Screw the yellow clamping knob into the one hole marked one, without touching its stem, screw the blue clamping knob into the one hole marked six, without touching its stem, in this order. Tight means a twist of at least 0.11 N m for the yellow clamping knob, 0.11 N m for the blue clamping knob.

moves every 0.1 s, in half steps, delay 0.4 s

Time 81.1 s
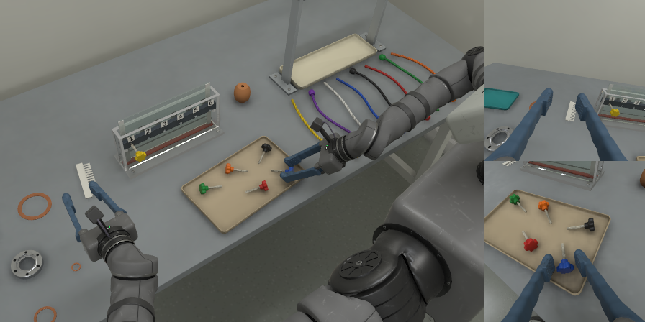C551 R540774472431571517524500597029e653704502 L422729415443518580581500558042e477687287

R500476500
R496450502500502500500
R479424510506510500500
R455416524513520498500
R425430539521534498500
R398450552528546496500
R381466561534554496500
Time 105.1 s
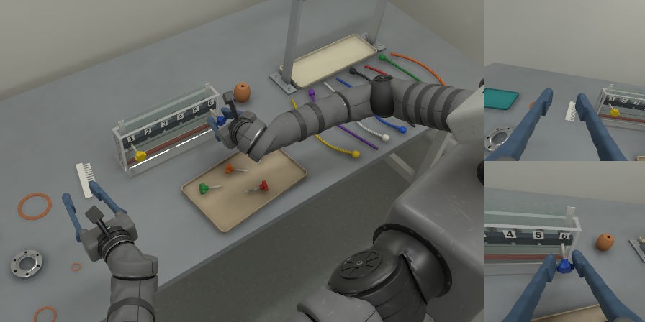C551 R493754500461553575579478557028e595714484 L422728415443517580581500558042e477687287

R499502504475500535500
R497502503484500526500
hold
R497500503496500507500
hold
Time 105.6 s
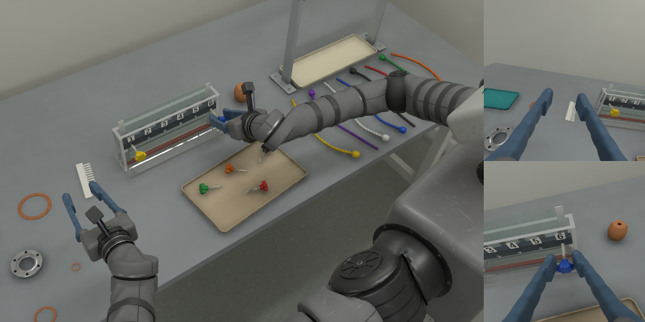C551 R493754500447555565581510558028e605715490 L423728415443517580581500558042e477687287

R497500503499500501500
hold
hold
hold
R500500497
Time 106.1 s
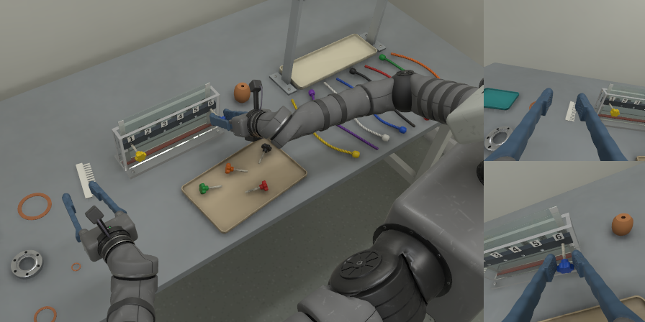C551 R494754500444554562580518557028e608715491 L422728415443517580581500558042e477687287

R503500494
hold
hold
hold
R500500500
hold
hold
hold
R500500500500500500520
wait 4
R500500500511500491500
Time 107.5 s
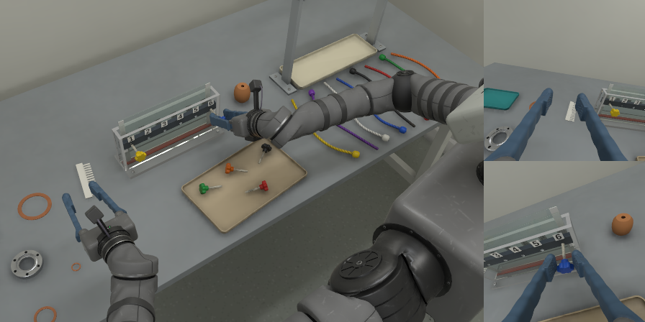C551 R494754500444554562580518557028e608716491 L422729415443518580581500558042e477687287

R499500499528502480500
R499502499546500469500
R499502499560500460500
R499502499568496454500
R500500497575492447500
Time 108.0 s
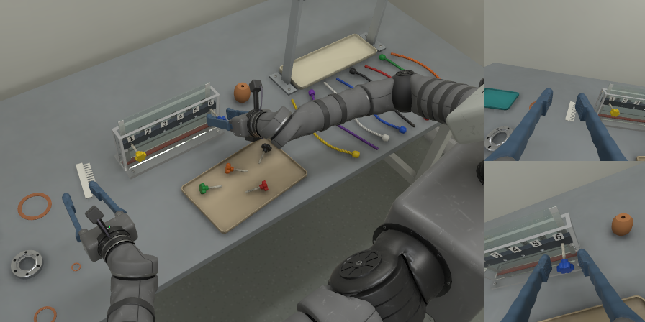C551 R494754500445554564580514558048e606716490 L422728415443518580581500558042e477687287

R500500497579488443500
R500500500581484441500e457490476
R500500500579478440500e466482487
R499500501575476439500e474474498
R500500503569474439500e483470509
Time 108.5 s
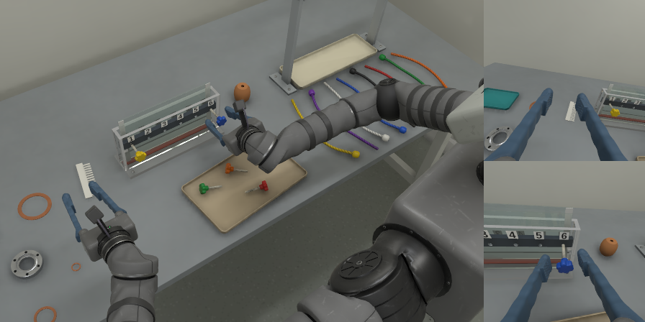C551 R493755500456535583576465555048e595717482 L422729415443518580581500558042e477687287

R500502503562474440500e489464514
R499500501552474445500e492460520
R501502501543478452500e495458520
R501500501529484467500
R501500501515492481500
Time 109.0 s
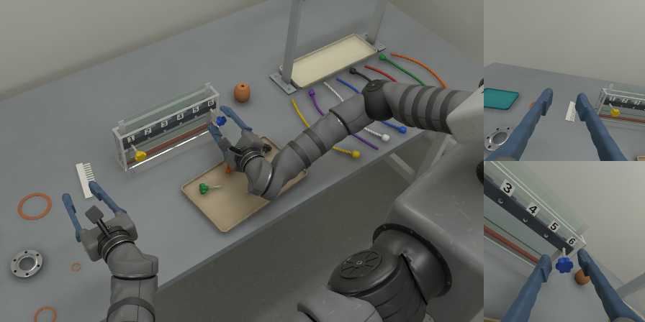C551 R493755500451507587542414530048e589712481 L422729415443518580581500558042e477687287

hold
R500502500
hold
R500500500500500500500
R500500500500500500472
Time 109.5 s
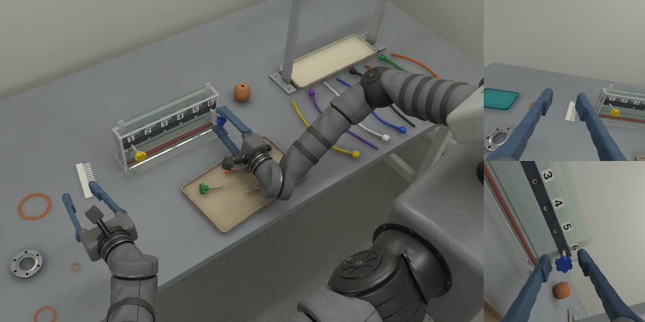C551 R493755500441500581515402510048e589706484 L422729415443518580581500558042e477687287

R499500499499500501500
R497500500489500517500
R499500499464500552500
R500500500441500585500
R500500500425500605500e540552496
R500500500419500614500e541554492
R500502500417500617500e541556489
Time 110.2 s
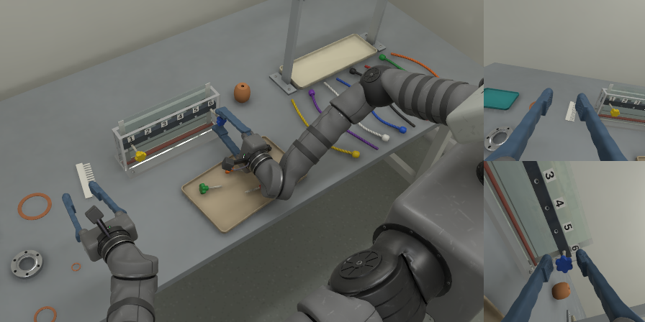C551 R493755500441500581519403514022e589708484 L422729415443518580581500558042e477687287

R500502500418500618500e539556485
R500502500417500619500e538556481
R500502500415500618500e535556478
R500502497415500618500e533554474
R500502497415500618500e530552471
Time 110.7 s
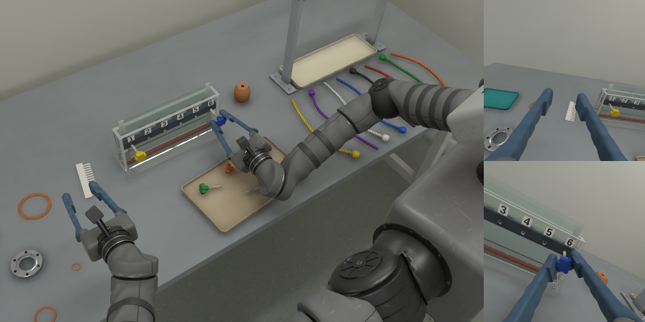C551 R493755501441500581577468556022e598719483 L422728415443517580581500558042e477687287

R500502497415500618500e529552467
R500502497417500617500e527550465
R498502496417500617500e526548464
R498502496426500604515
R498500496451500569500
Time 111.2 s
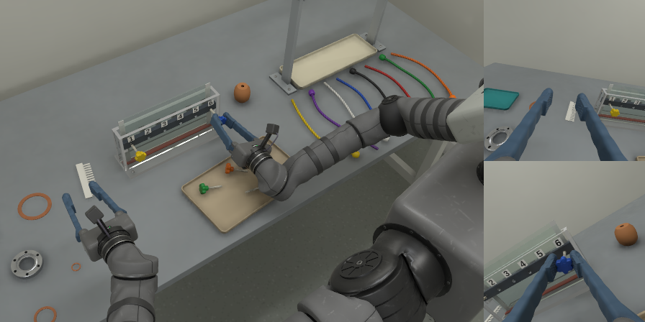C551 R493755501441500581567556549022e605729478 L422728415443518580581500558042e477687287

R498500496486500517500
R498500496529500458500
R498500496562500412500e479466527
R500500500582500385500e471452536
R499500501589500375500e467446538
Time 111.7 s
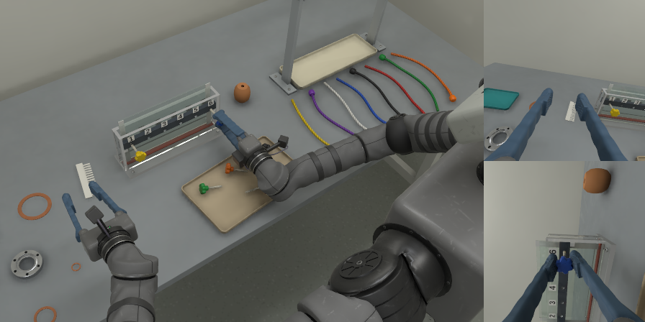C551 R493755501441500581511599508021e609737473 L422729415443518580581500558042e477687287

R500500503590500370500e465444533
R500500503590500370500e464444529
R500500500590502370500e462444525
R500500500592500372500e460442522
R500500500592500372500e458440518
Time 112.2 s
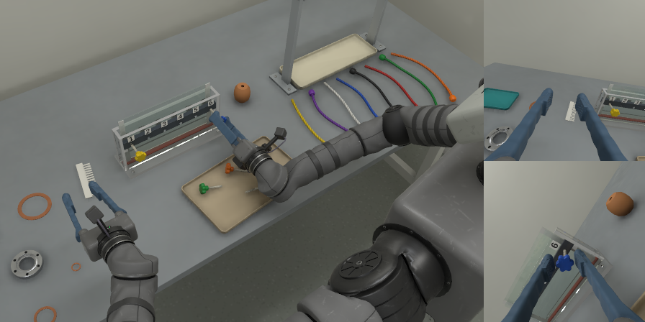C551 R493755500441500581564560547037e604728479 L422729415443518580581500558042e477687287

R501500501590500373500e457438517
R501500501589502372500e454438511
R500498500589502372500e452438507
R499498501590502370500e449436501
R500500503581502386483e455444498
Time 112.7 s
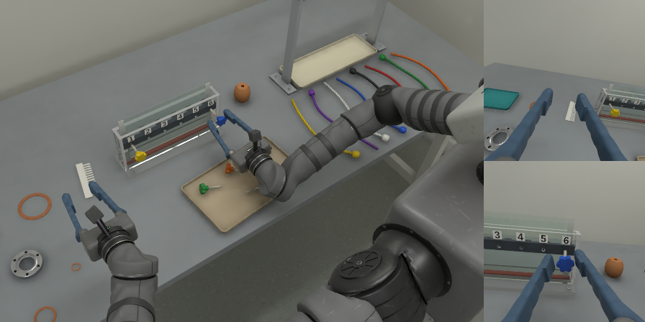C551 R493755500441499581572455552037e596716483 L422729415443518580581500558042e477687287

R500500503552500425500
R500500503514500480500
R500500500468500542500
R500500500436500588500
R500500500418500615500e545558499
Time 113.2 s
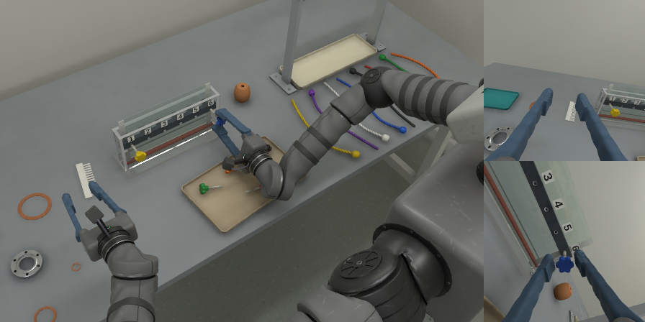C551 R493755500441499581503400501037e587704484 L422729415443518580581500558042e477687287

R500500500411500625500e545562496
R500500500410500630500e544562489
R500500500410500630500e544564486
R501500499408500628500e542562482
R500500497408500628500e540562478
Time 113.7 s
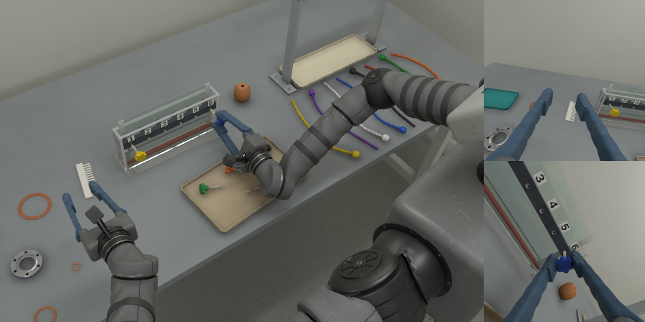C551 R493755501441500581540413529022e593712484 L422728415443517580581500558042e477687287

R500500497408500628500e539560474
R500500497408502628500e535560469
R500500497408500628500e533558465
R500500497408500628500e532554464
R500500497410500630500e529552461
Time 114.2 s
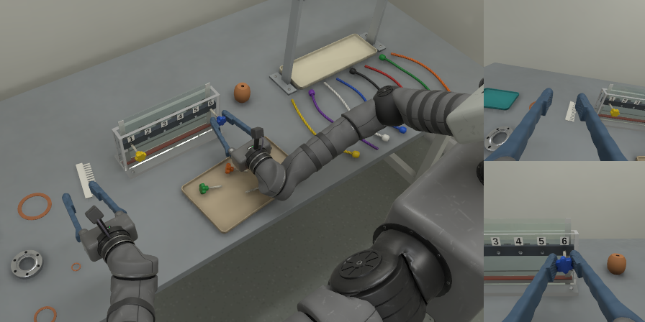C551 R493755501441500581581506559021e602724481 L422728415443517580581500558042e477687287

R500500497419500614516e523546464
R500500497447500576500e514530474
R498500496485500522500
R500500494529500458500
R500500494562500412500e481468526
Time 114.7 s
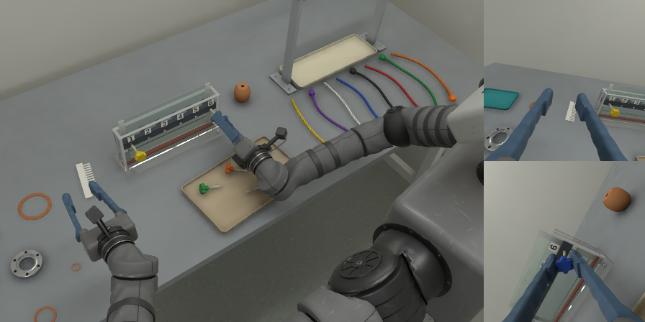C551 R493755501441500581531592523021e608735474 L422729415443518580581500558042e477687287

R500498500582500385500e473454535
R500500503589500375500e468448536
R500500503590502373500e465446533
R501500501592502372500e464444529
R500500500590502370500e461442526
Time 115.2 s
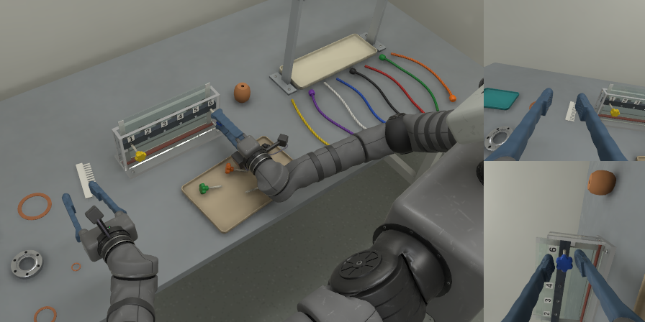C551 R493755500441500581538589527037e606733476 L422729415443518580581500558042e477687287

R500500500590500370500e461442524
R499500501590500370500e459440519
R500500500589500372500e458440515
R500500503590502373500e454438511
R501500501592502372500e452436507
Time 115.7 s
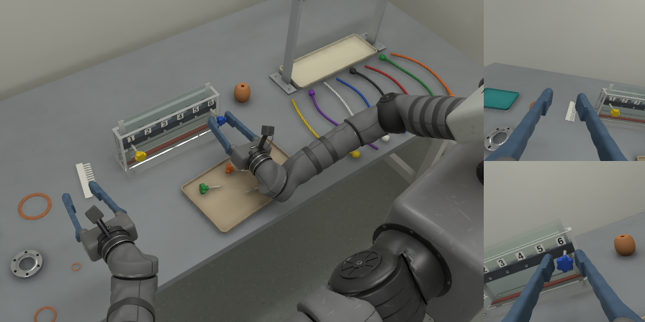C551 R493755500441500581581498559037e599721482 L422729415443518580581500558042e477687287

R500500500592500372500e451436503
R500498503581502386500e456442500
R499498501553502424500
R500500503526502461500
R500500500
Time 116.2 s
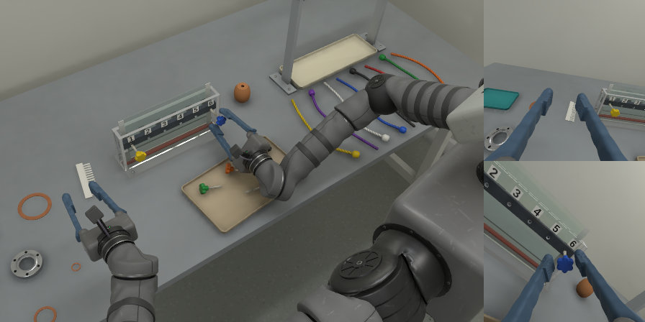C551 R493755500441499581534409524037e590709484 L422729415443518580581500558042e477687287

hold
hold
R500500500499500501483
R500500500493500510500
R500500500469500545500
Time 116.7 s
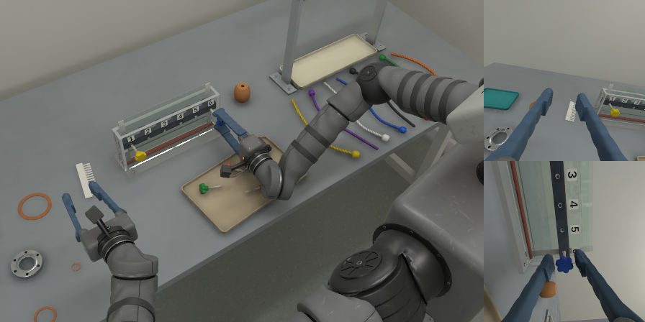C551 R493755500441500581493400494037e586704484 L422729415443518580581500558042e477687287

R500500500441500582500
R500502500421500609500e542556502
R500500500414500622500e547558497
R500500500410500627500e545560493
R500502500410500630497e545562488
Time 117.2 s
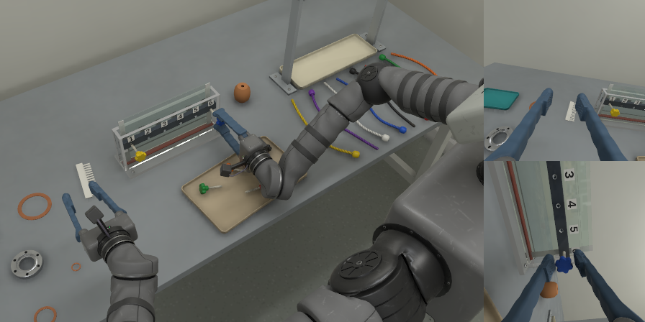C551 R493755500441500581505400504023e588707484 L422729415443518580581500558042e477687287

R500502500410500630500e543562483
R500502500410500630500e540562478
R499502499408500628500e538560475
R499502499411500622500e535556472
R499502499427500599500e526544475
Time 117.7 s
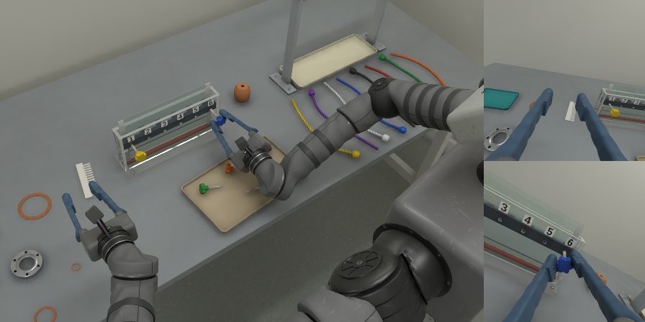C551 R493755501441500581573457553023e598719483 L422728415443517580581500558042e477687287

R499502499445500575500e519534480
R500500497460500556500e512524484
R500500497467500546500
R500500497470500543500
R498500496467500546500
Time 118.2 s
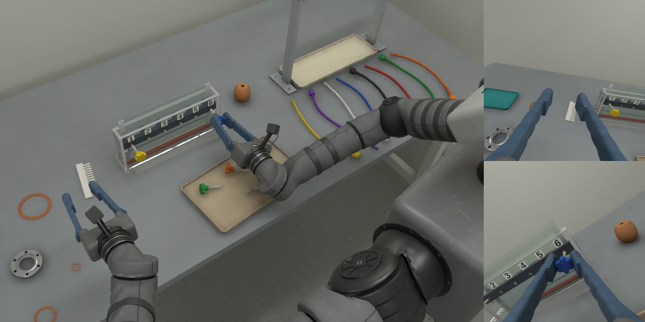C551 R493755501441500581565559547022e605729478 L422729415443518580581500558042e477687287

R498500496451500569500
R498500496437500589515e518534473
R500500497448500575500
R500500497474500536500
R500500497519500474500
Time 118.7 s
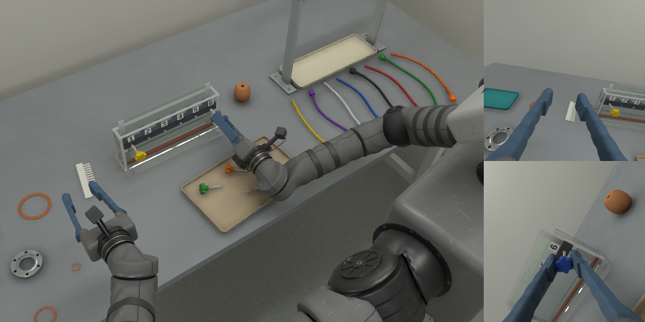C551 R493755501442500581543585531022e607734475 L422729415443518580581500558042e477687287

R500500497553500424500e484470523
R500500500578500389500e475456535
R499500501588500376500e470448538
R500500500590500373500e467446535
R500500500590500373500e465446531
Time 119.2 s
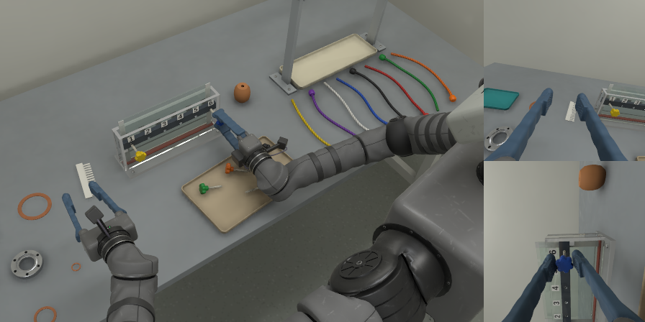C551 R493755500441500581519597514037e608735474 L422728415443517580581500558042e477687287

R500500500590500370500e464444526
R500500500590502370500e461442524
R499500501590502370500e458440521
R500500503592500372500e457440517
R500500503592500372500e456438514
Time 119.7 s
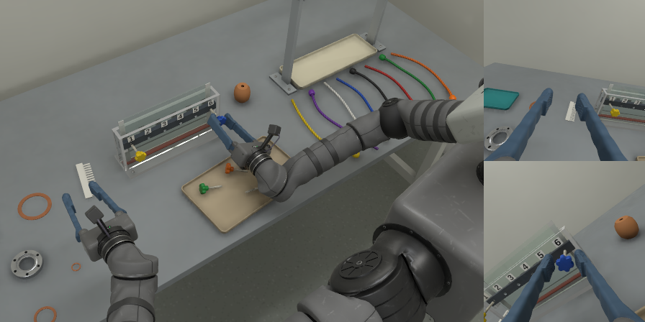C551 R493755500441500581580516558037e601724481 L422729415443518580581500558042e477687287

R501500501590500370500e455438510
R500500500589502372500e451436503
R501498501585502379483e452438498
R500498503560502414500
R500498503527502460500
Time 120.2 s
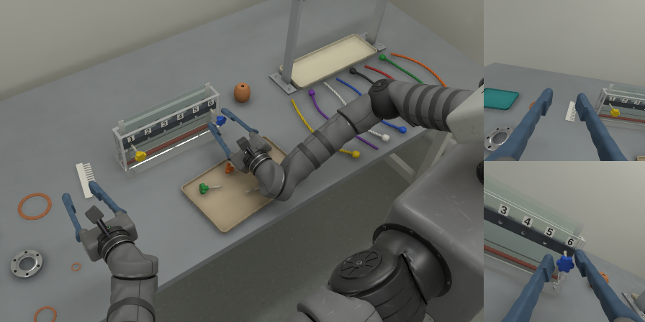C551 R493755500441499581554425539037e593712484 L422728415443518580581500558042e477687287

R499500501482500524500
R500502500445500575500
R500502500423500609500
R500500500412500624500e547562497
R500500500410500630500e545560493
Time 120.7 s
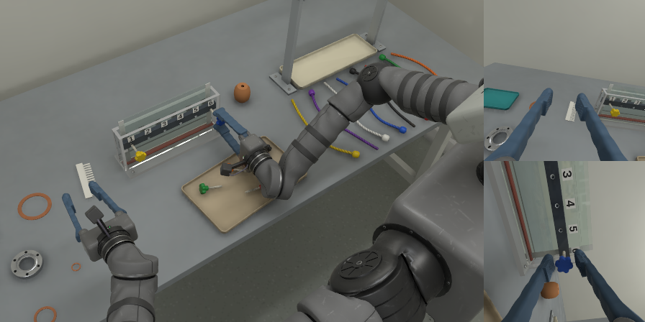C551 R493755501441500581497400497036e587705484 L422729415443518580581500558042e477687287

R500502500408500631497e544560489
R500502500408500631497e543562483
R501502499407500630497e542562479
R500502497407500630500e540560475
R500502497407500630500e538558472
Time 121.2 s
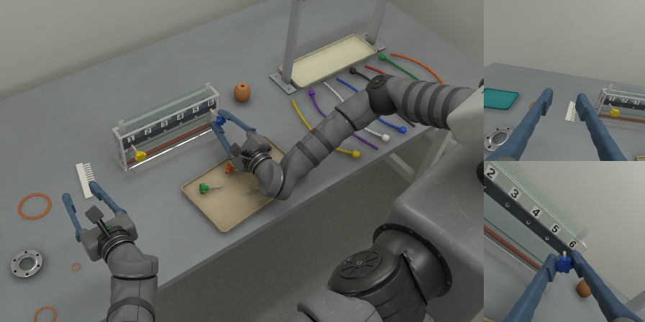C551 R493755501442500581563437545023e596716483 L422728415443517580581500558042e477687287

R500502497408500631500e535558467
R500502497411500625500e532554467
R500502497428500602500
R500500497447500576500
R498500496460500556500
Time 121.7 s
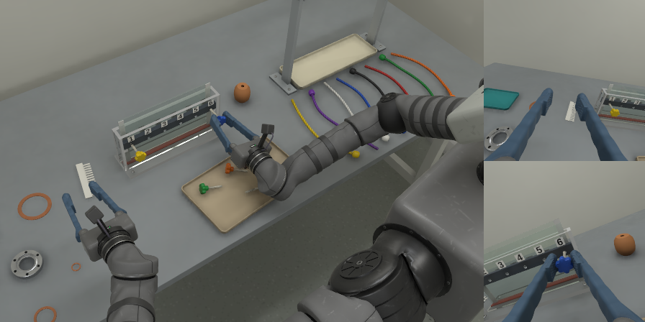C551 R493755501442500581573543553023e604728479 L422728415443517580581500558042e477687287

R498500496466500548500
R498500496469500545500
R498500496471500542514
R498500496479500527500
R498500496493498507500e500498503
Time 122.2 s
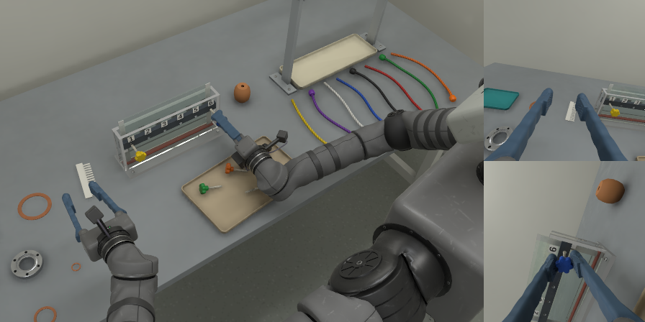C551 R493755501442500581529593521023e608735474 L422729415443518580581500558042e477687287

R498500496525498465500e492482517
R500500500556500421500e482466530
R500500500579500391500e475456535
R500498500588500376500e470450535
R501500501590500373500e468448533
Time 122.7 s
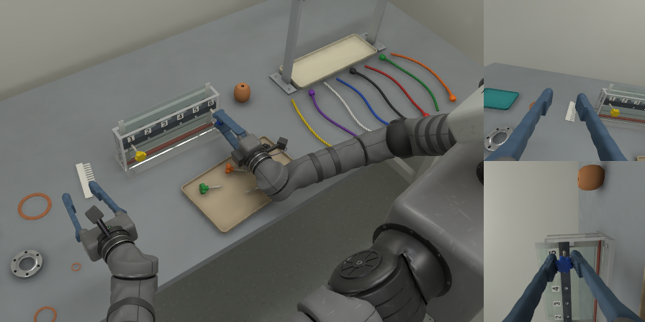C551 R493755500441500581511599507037e609736473 L422729415443518580581500558042e477687287

R500500503589500372500e465446531
R500500503590500373500e464444526
R499500501592502372500e461442524
R500500500592502372500e459442519
R500500500590502370500e457440517
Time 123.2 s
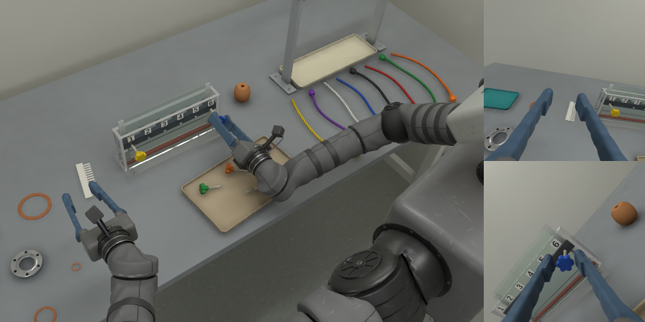C551 R493755500441500581571547552037e603727480 L422729415443518580581500558042e477687287

R500500500590502370500e456438514
R500500500589500372500e455436510
R500500500589500372500e452436504
R500500503585502379500e453438500
R500498503562502412500
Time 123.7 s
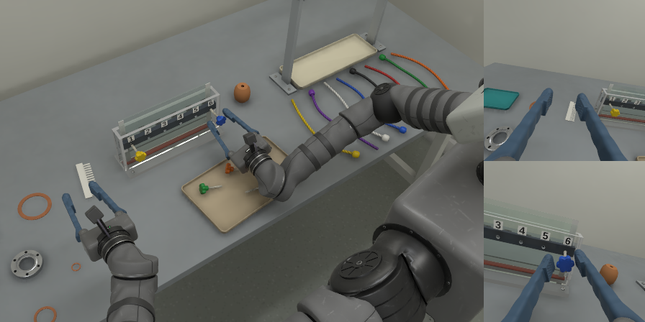C551 R493755501441499581566441547037e594715484 L422729415443518580581500558042e477687287

R500498503534502450500
hold
R500502500503500494500
hold
hold
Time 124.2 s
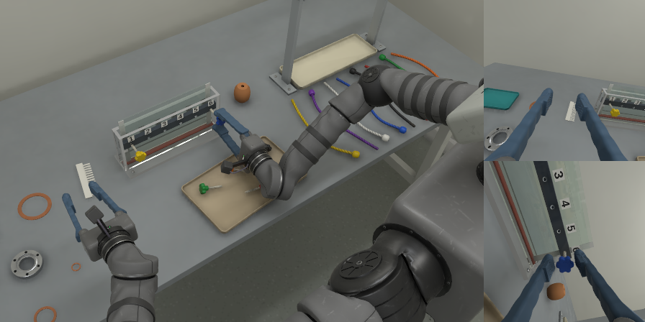C551 R493755501441499581495400496037e586704484 L422729415443518580581500558042e477687287

R500500500499500501483
R500500500493500510500
R500500500469500545500
R500500500441500582500
R500500500422500611500e542556502
R500500500414500622500e545560496
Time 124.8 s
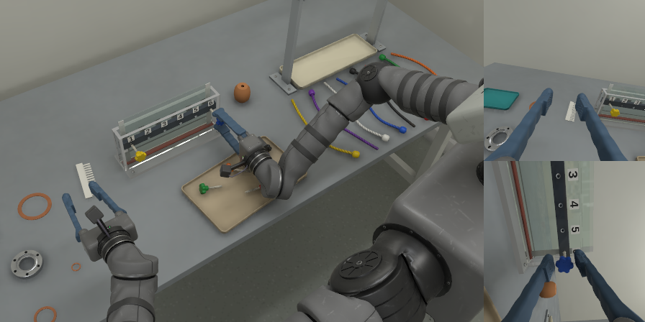C551 R493755501441500581493400495037e586704484 L422729415443518580581500558042e477687287

R500500500410500627500e544560492
R500502500408500628500e545562488
R500502500408500628500e543562483
R500502500408500628500e540560478
R499502499408500628500e538560475
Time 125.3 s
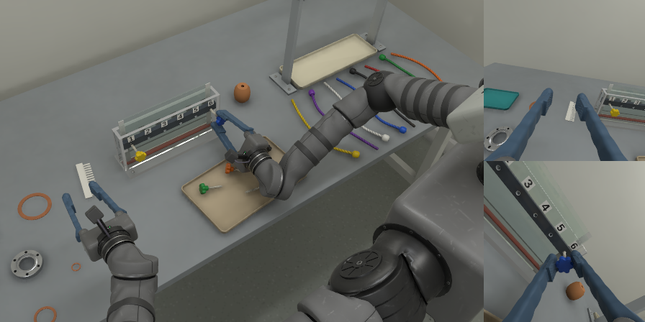C551 R493755501441500581551422536023e594714484 L422728415443517580581500558042e477687287

R499502499408500628500e536558471
R499502499408500628500e533556468
R499502499408500628500e530554465
R499502499407500630500e529552461
R497502497412500621514e524548460
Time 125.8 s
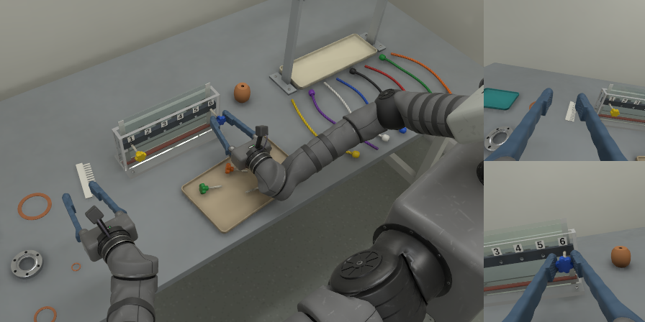C551 R493755501441500581579522557023e603726480 L422728415443517580581500558042e477687287

R497500497437500586500e516534471
R497500497471500539500
R497500497516500477500
R500500497553500424500e484472523
R500500500577500391500e474456533
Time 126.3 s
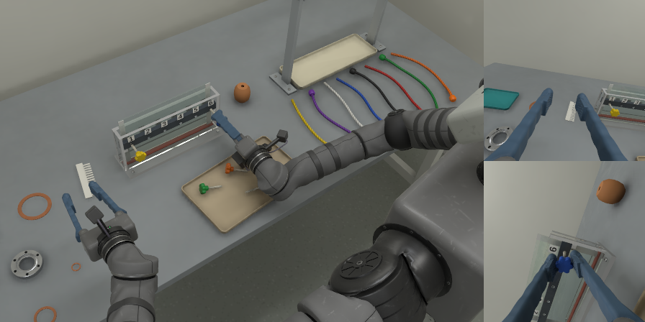C551 R493755501441500581521597515023e609736473 L422728415443517580581500558042e477687287

R500500500588500376500e470448538
R501500501590500373500e468448533
R501500501592500372500e465446531
R501500501592500372500e464444526
R499500501592502372500e461442524
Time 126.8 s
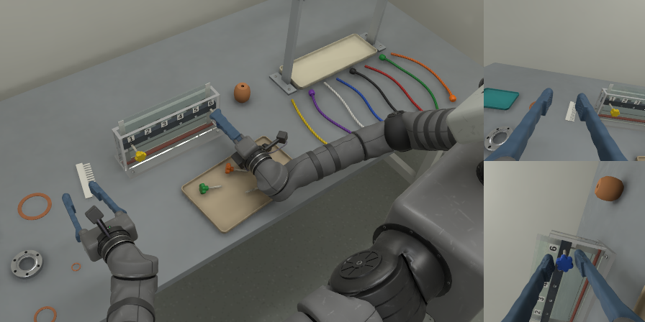C551 R493755501441500581548580535037e605731477 L422729415443518580581500558042e477687287

R499500501589502372500e459442519
R499500501589502372500e457440517
R500500500589502372500e456438514
R500500500590500370500e454436508
R500500500590500370500e452436504
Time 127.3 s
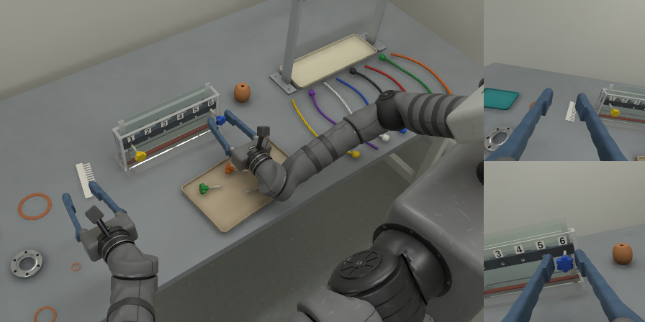C551 R493755501441499581580482558037e598720482 L422729415443518580581500558042e477687287

R501500501586500378483e453438500
R500500503560502414500
R500498503527502460500
R499500501482502524500
R500500500445500575500
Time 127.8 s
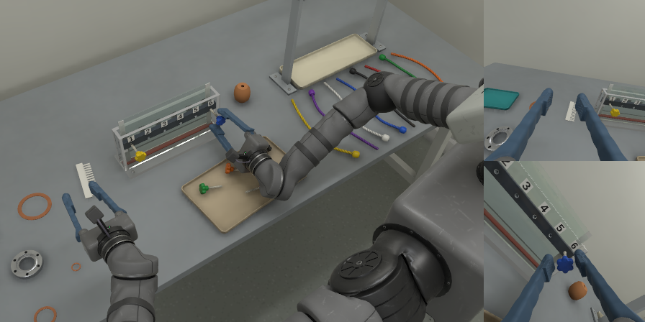C551 R493755501441500581522404516037e589707484 L422729415443518580581500558042e477687287

R500500500422500611500e542554502
R500500500412500624500e547560497
R500500500408500628496e545562493
R500500500408500628500e545562488
R499500499408500628500e543562483
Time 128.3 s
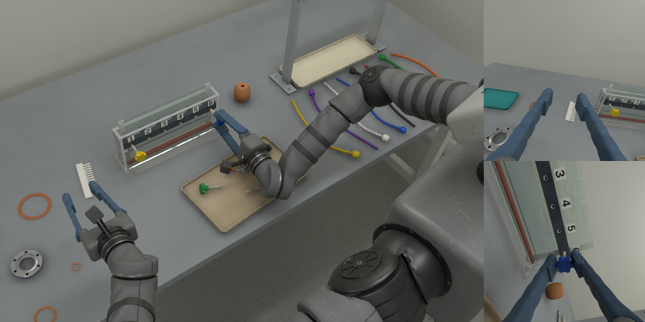C551 R493755501442500581519403514024e590709484 L422728415443517580581500558042e477687287

R499502499410500630500e540560478
R499502499410500630500e538558475
R499502499408500628500e535556472
R499502499408500628500e533556468
R499502499408500628500e532554464
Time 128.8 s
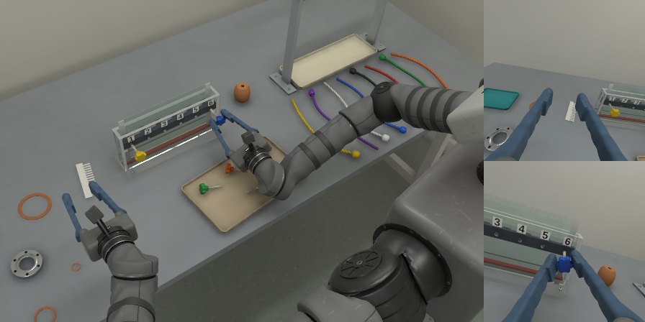C551 R493755501442500581579478557024e600722482 L422728415443517580581500558042e477687287

R499502499408500628500e529554461
R497500497412500621513e526548461
R497500497438500585500e516534471
R497500497471500539500e505516486
R498500496518500476500e493492507
